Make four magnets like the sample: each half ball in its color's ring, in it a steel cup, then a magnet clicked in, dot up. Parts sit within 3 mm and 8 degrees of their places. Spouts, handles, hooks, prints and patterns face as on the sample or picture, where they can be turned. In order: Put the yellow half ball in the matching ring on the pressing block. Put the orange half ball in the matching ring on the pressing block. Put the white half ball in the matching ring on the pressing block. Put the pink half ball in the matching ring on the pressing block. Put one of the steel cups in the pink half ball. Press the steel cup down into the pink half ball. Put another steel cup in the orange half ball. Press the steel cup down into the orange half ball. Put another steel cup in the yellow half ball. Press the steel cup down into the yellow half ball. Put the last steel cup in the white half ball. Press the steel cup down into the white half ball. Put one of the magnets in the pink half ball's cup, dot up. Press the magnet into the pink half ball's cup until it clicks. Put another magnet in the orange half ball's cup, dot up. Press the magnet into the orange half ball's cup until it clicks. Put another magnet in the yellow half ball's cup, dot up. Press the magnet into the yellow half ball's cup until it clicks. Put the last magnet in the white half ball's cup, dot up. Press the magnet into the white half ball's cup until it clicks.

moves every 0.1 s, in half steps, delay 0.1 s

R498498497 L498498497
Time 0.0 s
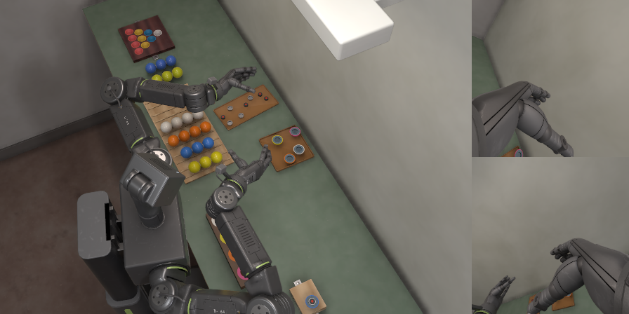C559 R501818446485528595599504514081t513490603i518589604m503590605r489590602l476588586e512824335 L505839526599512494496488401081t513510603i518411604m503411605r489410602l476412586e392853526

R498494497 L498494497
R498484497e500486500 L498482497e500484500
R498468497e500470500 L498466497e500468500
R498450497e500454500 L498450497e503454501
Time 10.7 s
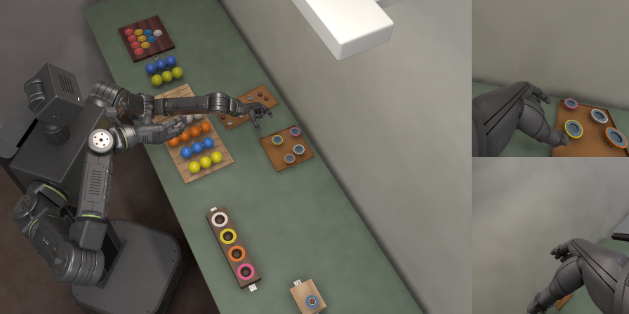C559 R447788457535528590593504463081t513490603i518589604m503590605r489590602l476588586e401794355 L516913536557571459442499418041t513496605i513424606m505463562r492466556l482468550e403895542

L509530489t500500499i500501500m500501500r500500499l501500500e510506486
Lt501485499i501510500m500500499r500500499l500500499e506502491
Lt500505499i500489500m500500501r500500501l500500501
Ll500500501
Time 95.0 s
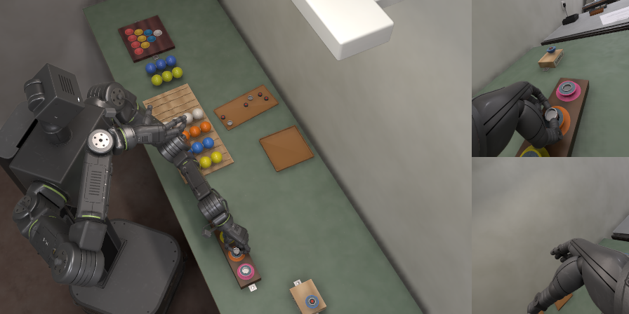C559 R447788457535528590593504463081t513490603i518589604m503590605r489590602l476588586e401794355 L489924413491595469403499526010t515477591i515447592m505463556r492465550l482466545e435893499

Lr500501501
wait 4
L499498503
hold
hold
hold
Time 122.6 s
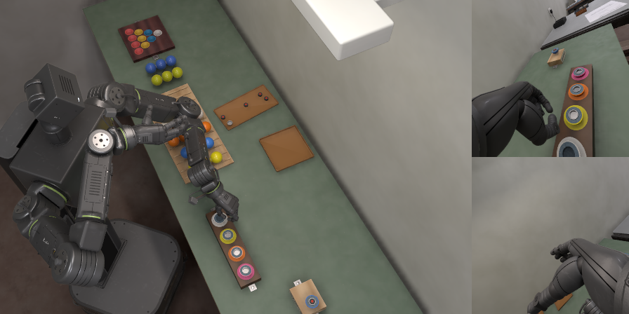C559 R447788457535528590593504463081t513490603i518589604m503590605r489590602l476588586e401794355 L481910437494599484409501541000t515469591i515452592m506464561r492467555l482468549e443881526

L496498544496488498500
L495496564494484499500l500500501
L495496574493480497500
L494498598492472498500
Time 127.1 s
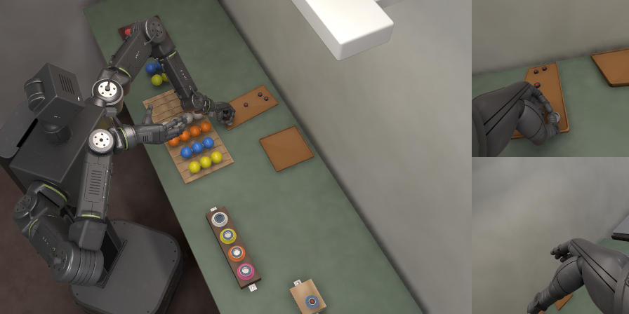C559 R447788457535528590593504463081t513490603i518589604m503590605r489590602l476588586e401794355 L482930550532590472436499423000t515469591i515452592m506463562r491467556l482468550e416834576

L502508503
L507504507
L512502511
L513502513
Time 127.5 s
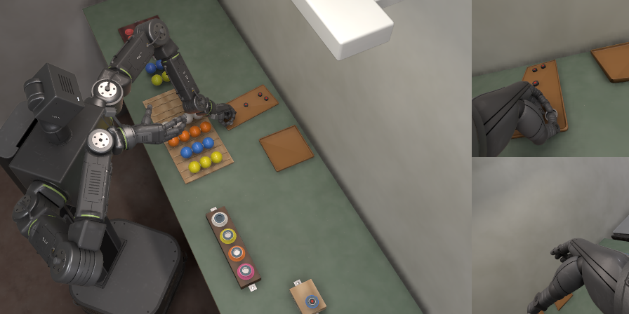C559 R447788457535528590593504463081t513490603i518589604m503590605r489590602l476588586e401794355 L483932550530592474436499423000t515468590i516452592m506463562r491467556l482468550e418835575

L515502514t499502501
L515500514
L515500514t498502501
L513500513
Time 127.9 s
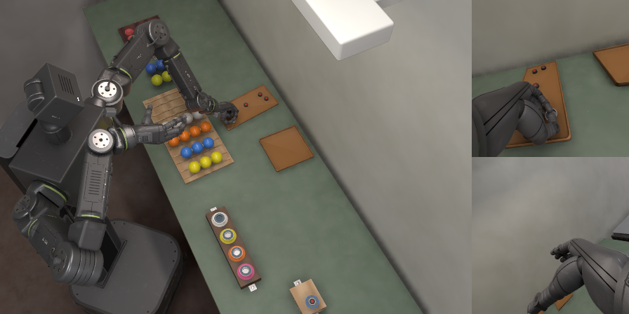C559 R447788457535528590593504463081t513490603i518589604m503590605r489590602l476588586e401794355 L485932552530592474436499423000t515468589i516452591m506463562r491467556l482468550e419835575

L510492508t498502502
L503486505t498506502i499496500
L494482509497500495500t498513502i498491500
L485480513493500490500t499516500i498486500
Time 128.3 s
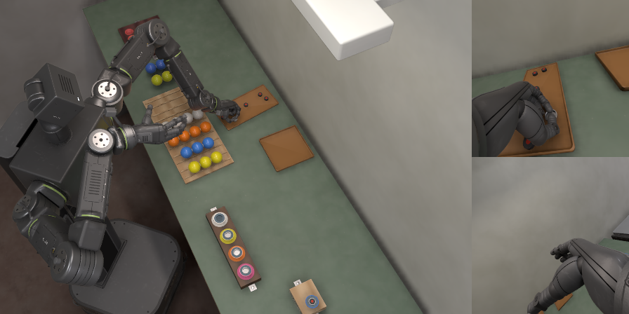C559 R447788457535528590593504463081t513490603i518589604m503590605r489590602l476588586e401794355 L487932554530592474436499423000t514470591i515452592m506463562r491467556l482468550e418835575

L478482517489500483500t500511500
L474484518485500481500i499493500
L475484517485500481500t501501499
L478486515488500486500
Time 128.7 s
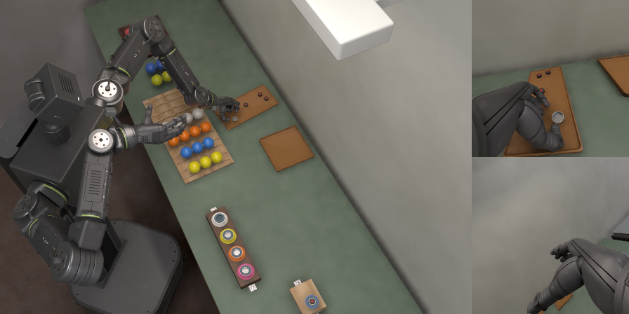C559 R447788457535528590593504463081t513490603i518589604m503590605r489590602l476588586e401794355 L485929556536588470436500423021t513484591i514438592m506463562r491467556l482468550e413833577

L484490508492500491500
hold
hold
hold
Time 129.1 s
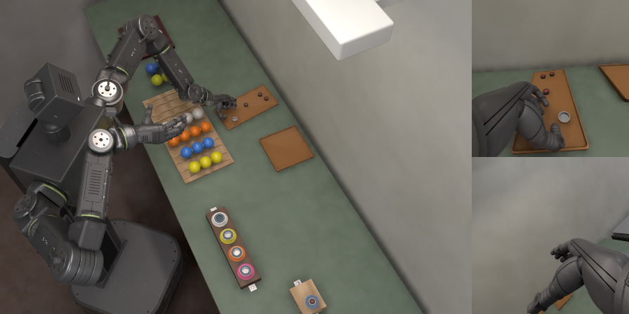C559 R447788457535528590593504463081t513490603i518589604m503590605r489590602l476588586e401794355 L482927558541584465436499423022t514484590i513437592m506463563r491467556l482468550e409832578

hold
L512502489
L524506479
L528518474e539518486
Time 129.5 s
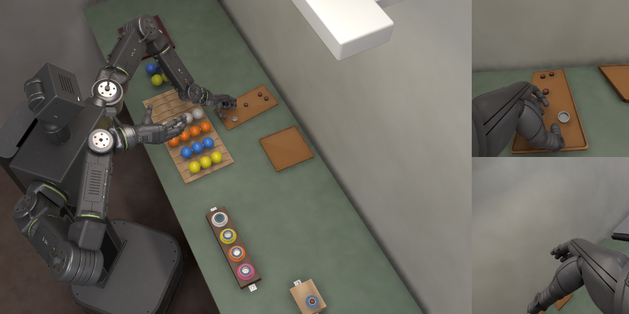C559 R447788457535528590593504463081t513490603i518589604m503590605r489590602l476588586e401794355 L483927557541584465436499423022t514484590i513437592m506463562r491467556l482468550e409832578

L521522478e533522488
L513518487e521518488
hold
hold
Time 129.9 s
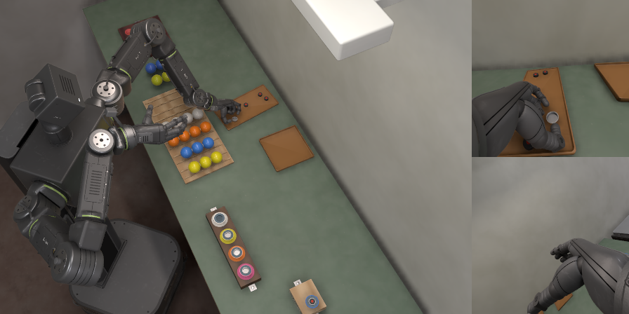C559 R447788457535528590593504463081t513490603i518589604m503590605r489590602l476588586e401794355 L487931554541584465436499423022t514484590i513437592m506463563r491467556l482468550e415835576

L497498499
hold
hold
L497494499t500497500i500503500
L497486499t500495500i500505500
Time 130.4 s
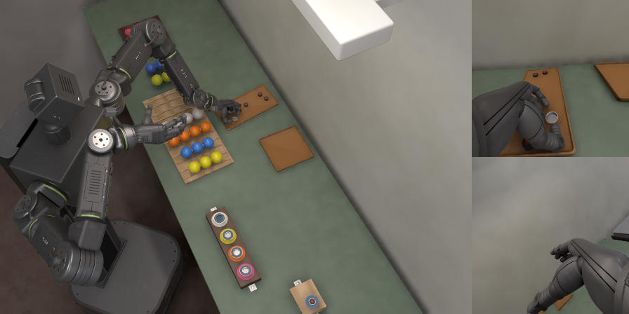C559 R447788457535528590593504463081t513490603i518589604m503590605r489590602l476588586e401794355 L487931554541584465436499423022t514484590i513437592m506463562r491467556l482468550e415836576

L497468499
L497446499500502500500i501505500
L499418498500506500500i501505500
L497394492500510500500t501498500i501505500
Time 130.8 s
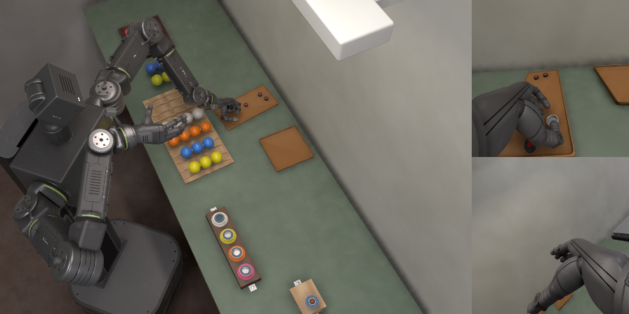C559 R447788457535528590593504463081t513490603i518589604m503590605r489590602l476588586e401794355 L487927554541584465436499423015t514480590i514442592m506463562r491467556l482468550e411835578

L494386470500516500500t501498500i501505500
L491392441500520500500t500497500i500505500
L486424405501524497500t500496500i500505500
L486456379499526498500t500496500i500505500
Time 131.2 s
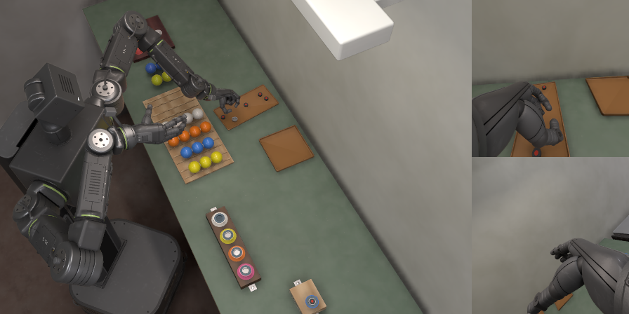C559 R447788457535528590593504463081t513490603i518589604m503590605r489590602l476588586e401794355 L486911551538584462431499428009t515477590i515449592m506463562r491467556l482468550e399831580

L483482364499528498500t500496500i501505500
L481494358500528500500t500497500i501505500
L480500356500528500500t500497500i501505499
L480500356500530500500t500496500
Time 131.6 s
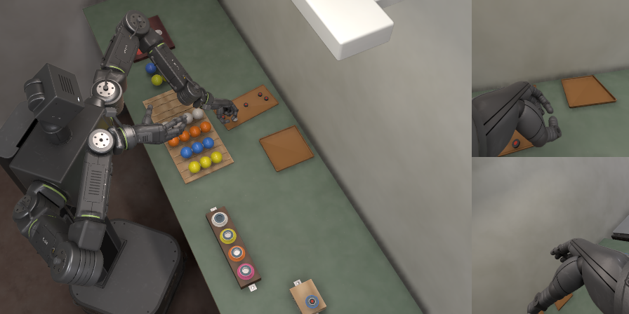C559 R447788457535528590593504463081t513490603i518589604m503590605r489590602l476588586e401794355 L485906534534584458422500437002t515473590i516454592m506463562r491467556l482468550e404831579

L480500356500530500500t500496500
L480500356500532500500t500496500
L482500355497532499500t500495500
L482500355497530499500t500495500e609520443
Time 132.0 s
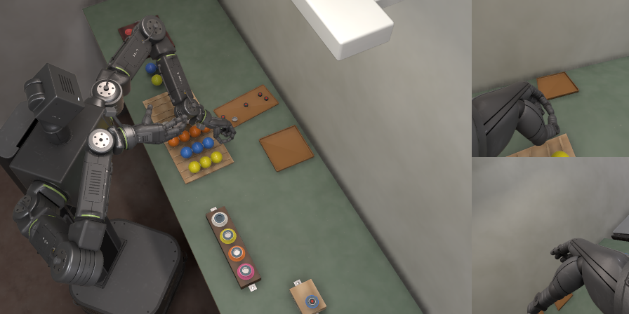C559 R447788457535528590593504463081t513490603i518589604m503590605r489590602l476588586e401794355 L481906508525584453412500452000t515469591i516458591m506463562r491467556l482468550e418834575

L480500356498530501500t500497499e613516431
L480500356500530500500i500503498m500500499r500500499l501499499
L480500356500530500500t501498498m500500497r500500498l501500498
L480502356500528500500r500500497l501500498
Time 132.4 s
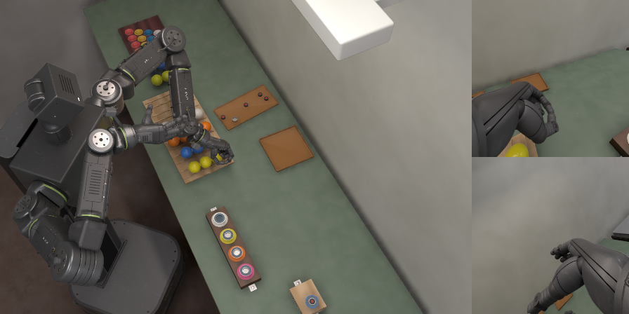C559 R447788457535528590593504463081t513490603i518589604m503590605r489590602l476588586e401794355 L479906485517584449406499467000t514466591i516457591m506463562r491467555l482467550e435837566

L479502355500526500500m500500497l500500498e597522393
L480502356500524500500m500500498r500500498e591516388
L481508365500522500500m500500498r500499498l500499499e577520385
L482516381500518500500l500499499e561522394
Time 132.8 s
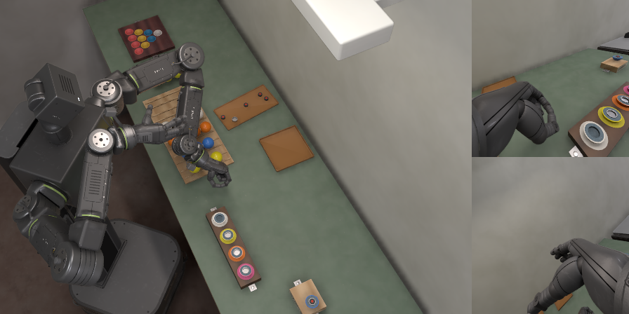C559 R447788457535528590593504463081t513490603i518589604m503590605r489590602l476588586e401793355 L476907462509584447402499481000t515467590i516458591m506463559r491467553l482467548e451840550

L485534411499514498500e541528414
L490548442499510498500
L493552471t500498499
L495544486
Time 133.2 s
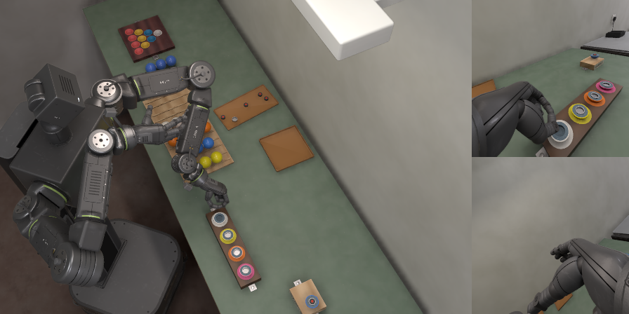C559 R447788457535528590593504463081t513490603i518589604m503590605r489590602l476588586e401793355 L474912446505584446401499490000t515467590i516458591m506463558r491466551l482466547e459844535

L497528495
L497514499
hold
hold
